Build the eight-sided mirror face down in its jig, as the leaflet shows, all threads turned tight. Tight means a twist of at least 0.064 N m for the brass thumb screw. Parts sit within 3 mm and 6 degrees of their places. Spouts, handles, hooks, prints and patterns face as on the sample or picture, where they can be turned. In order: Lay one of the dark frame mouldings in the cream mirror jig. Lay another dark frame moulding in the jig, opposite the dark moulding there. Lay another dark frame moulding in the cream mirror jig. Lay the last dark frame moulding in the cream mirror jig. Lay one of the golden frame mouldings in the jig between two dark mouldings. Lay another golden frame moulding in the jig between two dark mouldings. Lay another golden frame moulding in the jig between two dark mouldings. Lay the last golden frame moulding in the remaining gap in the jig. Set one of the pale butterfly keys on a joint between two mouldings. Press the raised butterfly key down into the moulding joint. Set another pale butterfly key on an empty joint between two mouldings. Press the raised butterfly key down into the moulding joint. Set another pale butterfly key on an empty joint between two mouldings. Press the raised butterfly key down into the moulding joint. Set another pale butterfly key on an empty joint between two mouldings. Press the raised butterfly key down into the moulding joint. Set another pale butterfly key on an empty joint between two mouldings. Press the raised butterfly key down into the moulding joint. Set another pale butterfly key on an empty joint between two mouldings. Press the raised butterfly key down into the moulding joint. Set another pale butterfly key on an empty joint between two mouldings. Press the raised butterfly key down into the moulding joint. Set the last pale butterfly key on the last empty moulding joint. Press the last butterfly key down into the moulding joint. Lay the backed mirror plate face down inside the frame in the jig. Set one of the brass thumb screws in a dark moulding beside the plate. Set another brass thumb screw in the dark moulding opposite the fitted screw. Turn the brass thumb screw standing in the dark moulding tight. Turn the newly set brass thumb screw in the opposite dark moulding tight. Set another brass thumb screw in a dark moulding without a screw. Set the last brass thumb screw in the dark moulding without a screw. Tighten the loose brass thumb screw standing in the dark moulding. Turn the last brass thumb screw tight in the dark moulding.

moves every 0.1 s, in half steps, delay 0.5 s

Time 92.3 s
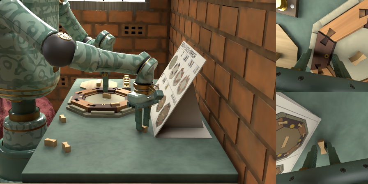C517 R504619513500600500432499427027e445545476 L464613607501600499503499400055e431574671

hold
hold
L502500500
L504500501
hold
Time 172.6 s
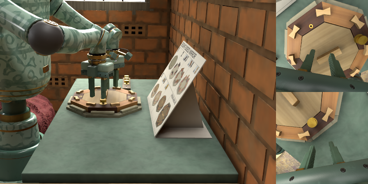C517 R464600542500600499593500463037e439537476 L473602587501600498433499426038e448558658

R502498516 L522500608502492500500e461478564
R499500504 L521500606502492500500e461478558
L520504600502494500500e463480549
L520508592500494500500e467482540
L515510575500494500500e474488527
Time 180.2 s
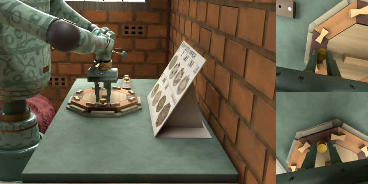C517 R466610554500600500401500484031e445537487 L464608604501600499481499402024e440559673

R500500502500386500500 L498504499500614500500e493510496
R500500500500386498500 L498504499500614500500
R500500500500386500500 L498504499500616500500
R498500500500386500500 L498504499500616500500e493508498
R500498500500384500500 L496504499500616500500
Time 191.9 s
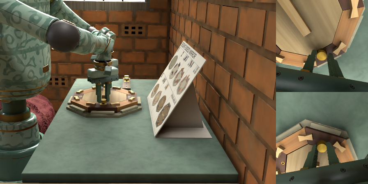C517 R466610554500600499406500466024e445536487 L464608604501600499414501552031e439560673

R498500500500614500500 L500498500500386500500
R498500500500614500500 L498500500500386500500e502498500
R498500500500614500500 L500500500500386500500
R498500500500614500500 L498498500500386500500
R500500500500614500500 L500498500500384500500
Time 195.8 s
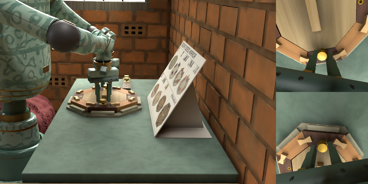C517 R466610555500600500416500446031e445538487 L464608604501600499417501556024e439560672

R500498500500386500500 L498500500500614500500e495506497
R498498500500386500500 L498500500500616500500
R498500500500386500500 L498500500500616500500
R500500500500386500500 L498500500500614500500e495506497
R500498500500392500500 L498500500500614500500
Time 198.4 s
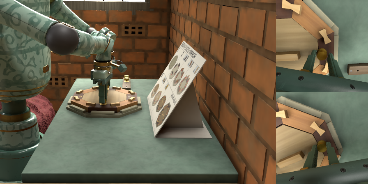C517 R466610554500600499462499408024e444539487 L464609604501600499505501600031e438561672

R500500500500614500500 L498500499500386500500
R500500500500614500500 L498498500500386500500
R500500500500614500500 L500498500500386500500e502498500
R498500500500614500500 L500498500500386500500
R498500500500614500500 L498500499500386500500
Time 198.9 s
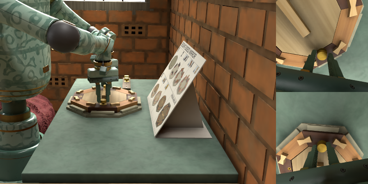C517 R466610554500600500401500486024e445537487 L465608604501600499416501555031e438560673

R498500500500614500500 L500498500500386500500
R498500500500614500500 L500500500498386500500e500498502
R498500500500614500500 L500498500498386500500
R498500500500614500500 L498500500500386500500
R498500500500614500500 L500498500500386500500e502496500
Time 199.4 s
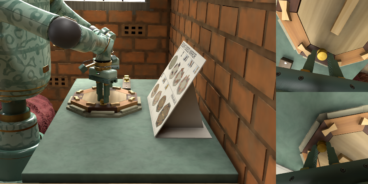C517 R466610554500600499438501578024e446534488 L464608604501600499410501456031e440559673

R500500500500614500500 L500500500500386500500
R498500500500608500500 L498500500500394500500
R498500500500568500500 L498498500500432500500
R500500500500526500500 L500498500500474500500
hold
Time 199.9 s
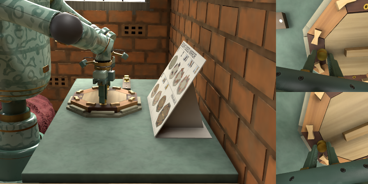C517 R466610555500600499536501593024e447531489 L464608604501600499493499400031e440558673

hold
R500500500500454500510 L500500500500546500488
R500498500500408500507 L500500500500590500500e494508500
R498498500500388500500 L498498500500612500500
R498500500500386500500 L498498500500614500500
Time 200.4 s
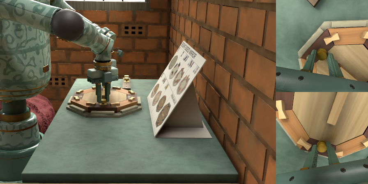C517 R466610555500600499584500554024e448529489 L464608604501600499552499415031e441557673

R500500500500386500500 L498498500500614500500
R500498500500386500500 L498498500500614500492e496508499
R500498500500386500500 L498498500500614500500
R498500500500386500500 L498498500500614500500
R500498500500386500500 L500498500502614500500
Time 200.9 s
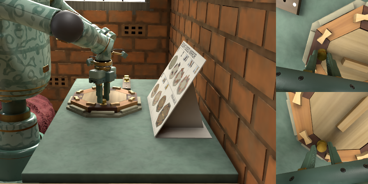C517 R466610555500600499536501593031e447531488 L465608604501600499492499400024e440558673

R500498500500386500500 L500498500502614500500e495506497
R500500500500386500500 L500498502500614500500
R498500500500386500500 L499498502500614500500
R498500500500386500500 L499498502502614500500
R500500500500386500500 L500500500502614500500e497508497
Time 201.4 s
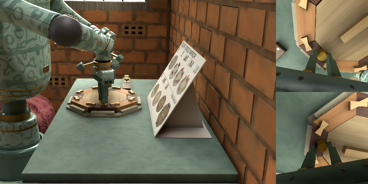C517 R466610555500600500446500584031e446534488 L464608604501600499415500447024e439559673

R500498500500386498500 L500498500502614500500
R500498500500386498500 L498498500500614500500
R500498500500386500500 L498498500500614500500e494506500
R498500499500386500500 L498498500500614500500
R498500499500386500500 L500498500500614500500
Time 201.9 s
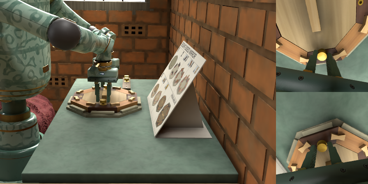C517 R466610555500600500401500485031e445537487 L464609604501600499417501556024e438560672

R498500500500386500500 L500498500500614500500
R500498500500386500500 L500498500500614500500e495508497
R500498500500386500500 L500498500500614500500
R500498500500386500500 L498498500500614500500
R498500500502394500500 L498498500500616500500
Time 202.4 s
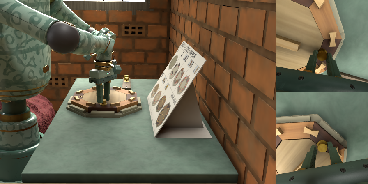C517 R466610555500600499464499407031e444539487 L464609604501600499506501600024e438562672

R498500500502432500500 L498498500500614500500e493508498
R500500498500474500500 L498498500500606500500
R500498500 L498498500500568500500
L500498500500526500500
hold
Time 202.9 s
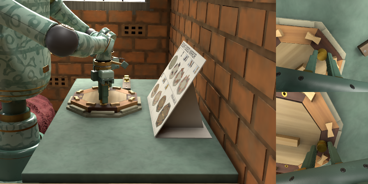C517 R466610555500600499561500421031e443541487 L465609604501600499589500545024e437563672

hold
R500500500500500500486 L500498500500456500510
R500500500500504500500 L500498500500410498507
R498500500500528500500 L500498500500390498500e500498502
R498500500500558500500 L500498500500386500500
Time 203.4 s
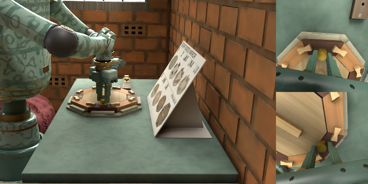C517 R466610555500600499576500435031e443541487 L465609604501600499599499485024e436564671

R498500500500586500500e500500498 L500498500500386500500
R498500500500604500490 L498500500500386500500
R498500500500612500500 L498500500500386500500
R498500500500614500500 L498498500500386500500e502498500
R498500500500614500500 L500498500500386500500
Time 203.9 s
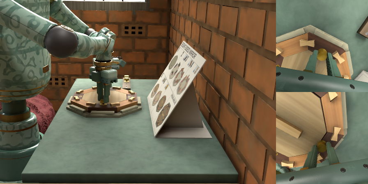C517 R466610555500600499566500425024e443541487 L465609604501600499589500545026e437563672

R498500500500614500500 L500500500500386500500
R498500500500614500500 L500500500500386500500
R498500500500614500500 L498498500500386500500e502496501
R498500500500614500500 L498498500500386500500
R498500500500614500500 L498500500500386500500
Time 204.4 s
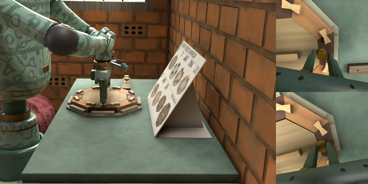C517 R466610555500600500476500403024e444539487 L464608604501600499506501600031e438562672

R500500500500614500500 L500500500500386500500e502496500
R500500502500614500500 L500498500500386500500
R500500502500614500500 L500498500500386500500
R500500500500616500500 L500498500500386500500
R498500499500616500500 L498500499500386500500e500500502
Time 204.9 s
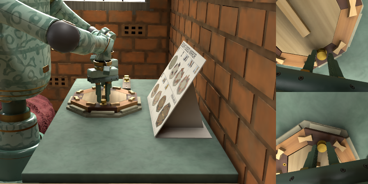C517 R466610554500600499404500471024e445537487 L464608604501600499417501555031e439560673

R498500499500614500500 L498500499500386500500
R498498500500614500500e502498500 L498498500498386500500
R500498502500616500500 L500498502498386500500
R500498500500616500500 L500498500500386500500
R498498500500616500500 L500498500500384500500e502498500
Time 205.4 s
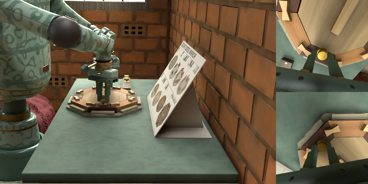C517 R466610555500600499427501568025e446534488 L465608604501600499410501456031e440559673

R498500500500616500500 L498500500500386500500
R498500500500608500500 L498500500500394500500
R500500500500570500500 L500500500500432500500
L500498500500474500500
hold
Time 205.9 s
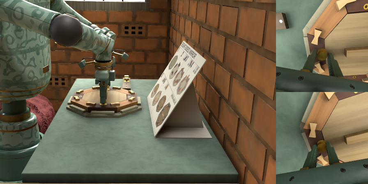C517 R466610554500600499521501598025e447532488 L465608604501600499493499400031e441558673

hold
R500498500500502500512 L500500500500500500485
R500496500
hold
R498496500 L498500500500508498500
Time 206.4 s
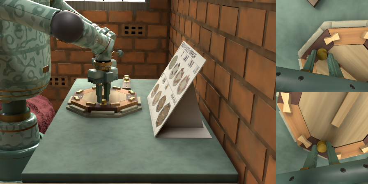C517 R466610555500600499574501567024e448530489 L464608604501600499552499415031e441557674

R498490500 L498500500500546498500
R500484498 L498500500500588500490e493508498
R501480496500496498500 L498500500500608502500
R502480493500492500500 L498500500500612500500
R503486487500490500500 L498500500500614500500
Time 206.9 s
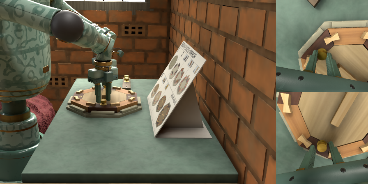C517 R466610555500600499574501567036e448530489 L464608604501600499552499414024e441557674

R505490478500488500500 L498500500500614500500e495506497
R508492473500486500500 L498500500502614500500
R510494473500486500500 L498500500502614500500
R509498477500488500500 L498500500502616500500e497506497
R506500482500484500500 L498500500500614500500
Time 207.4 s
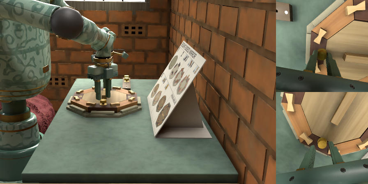C517 R467605553500600499572501569036e448527487 L464608604501600499472499404023e440558674

R501500489500450500500 L498500500500614500500
R499498496500410500500 L500500500502614500500e497506497
R498500500500390500500 L500500500502614500500
R500500502500386500500 L500500500500614500500
R500500500500386498500 L500500500500614500500e494508500
